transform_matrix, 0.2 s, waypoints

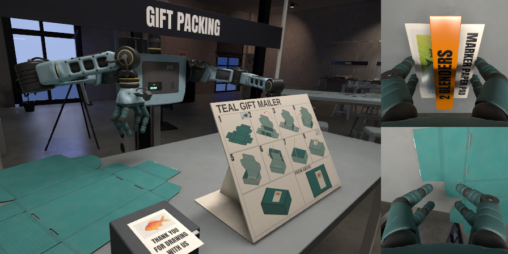R 374 -276 136, 5 0 -100, 24 -97 1, 39, tips 19 -28 131, 19 27 131, -19 27 131, -19 -27 131. L 434 422 38, 0 -1 -100, 0 -100 1, 99, tips 19 57 131, 19 -58 131, -19 -58 131, -19 58 132. Base. Camera 1059 -600 349, -74 62 -26, 63 78 3
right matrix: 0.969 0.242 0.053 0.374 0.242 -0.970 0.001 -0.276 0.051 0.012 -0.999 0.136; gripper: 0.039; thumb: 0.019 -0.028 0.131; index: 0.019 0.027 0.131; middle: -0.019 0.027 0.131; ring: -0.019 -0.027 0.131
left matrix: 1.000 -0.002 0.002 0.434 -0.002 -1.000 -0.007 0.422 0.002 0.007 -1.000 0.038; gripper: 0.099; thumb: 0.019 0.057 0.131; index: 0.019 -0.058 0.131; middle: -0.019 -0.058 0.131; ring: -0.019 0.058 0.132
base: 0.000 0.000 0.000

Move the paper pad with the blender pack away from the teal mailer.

right index: 0.019 0.027 0.132; middle: -0.019 0.027 0.132; ring: -0.019 -0.028 0.131
left matrix: 1.000 0.000 0.002 0.421 0.000 -1.000 0.001 0.480 0.002 -0.001 -1.000 0.033; gripper: 0.084; thumb: 0.019 0.036 0.133; index: 0.019 -0.024 0.133; middle: -0.019 -0.024 0.133; ring: -0.019 0.024 0.133
